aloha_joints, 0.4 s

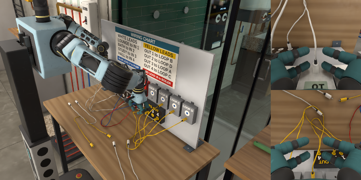R joints 33 81 -62 120 67 -67 -49, 359 -341 204, 4 1 -100, 0 100 1, 25, tips 19 -20 109, 19 21 109, -19 20 109, -19 -20 109. L joints 86 39 -118 91 84 -59 -37, 478 193 184, 2 0 -100, 3 100 0, 23, tips 19 20 109, 19 -20 109, -19 -20 109, -19 20 109. Torso joints 923. Base. Camera -268 -1089 884, 55 68 -49, 78 -62 1
[1.496, 0.687, -2.055, 1.597, 1.474, -1.028, -0.652, 0.21, 0.019, 0.020, 0.109, 0.019, -0.020, 0.109, -0.019, -0.020, 0.109, -0.019, 0.020, 0.109, 0.569, 1.421, -1.082, 2.093, 1.161, -1.171, -0.852, 0.22, 0.019, -0.020, 0.109, 0.019, 0.021, 0.109, -0.019, 0.020, 0.109, -0.019, -0.020, 0.109, 0.923, 0.000, 0.000, 0.000]

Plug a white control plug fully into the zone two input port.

[1.518, 0.842, -2.102, 1.911, 1.278, -1.042, -0.140, 0.21, 0.019, 0.020, 0.109, 0.019, -0.019, 0.109, -0.019, -0.020, 0.109, -0.019, 0.020, 0.109, 0.569, 1.422, -1.082, 2.094, 1.161, -1.171, -0.852, 0.22, 0.019, -0.020, 0.109, 0.019, 0.021, 0.109, -0.019, 0.020, 0.109, -0.019, -0.020, 0.109, 0.923, 0.000, 0.000, 0.000]
